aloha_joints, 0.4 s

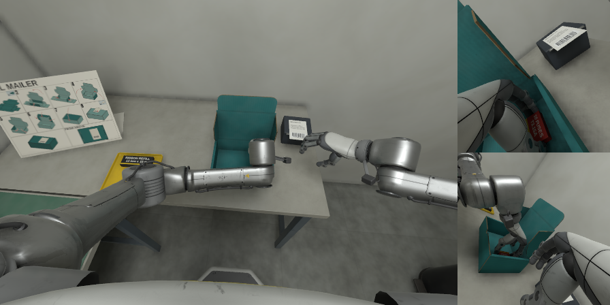R joints 31 80 -68 122 29 -7 35, 536 -261 153, 22 26 -94, 60 73 34, 54, tips 13 16 134, 25 86 135, 7 86 135, -11 86 132. L joints 44 10 -73 87 8 -82 83, 591 -93 34, 0 0 -100, -100 2 0, 48, tips 13 -17 134, 26 -80 136, 7 -81 136, -11 -46 62. Torso joints 819. Base. Head 3 53. Camera 129 1 709, 59 4 -80, 6 -100 0
[0.773, 0.174, -1.278, 1.517, 0.133, -1.431, 1.456, 0.46, 0.013, -0.017, 0.134, 0.026, -0.080, 0.136, 0.007, -0.081, 0.136, -0.011, -0.046, 0.062, 0.541, 1.393, -1.188, 2.121, 0.500, -0.114, 0.607, 0.52, 0.013, 0.016, 0.134, 0.025, 0.086, 0.135, 0.007, 0.086, 0.135, -0.011, 0.086, 0.132, 0.819, 0.000, 0.000, 0.000, 0.058, 0.931]

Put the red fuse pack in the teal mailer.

[0.761, 0.171, -1.291, 1.486, 0.117, -1.396, 1.467, 0.32, 0.013, -0.025, 0.133, 0.025, -0.077, 0.135, 0.007, -0.076, 0.135, -0.011, -0.046, 0.062, 0.541, 1.393, -1.189, 2.120, 0.500, -0.113, 0.607, 0.52, 0.013, 0.016, 0.134, 0.025, 0.086, 0.135, 0.007, 0.086, 0.135, -0.011, 0.086, 0.132, 0.819, 0.000, 0.000, 0.000, 0.060, 0.931]
